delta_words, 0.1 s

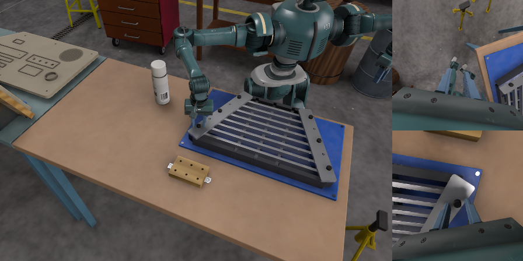R 9 853 782, 0 100 -1, -100 0 2, 34. L 770 728 926, 0 100 0, -84 1 -54, 28. Base. Camera 936, 0 75 66, 100 0 0

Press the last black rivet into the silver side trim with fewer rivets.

R up 14 L right 0 B500500500
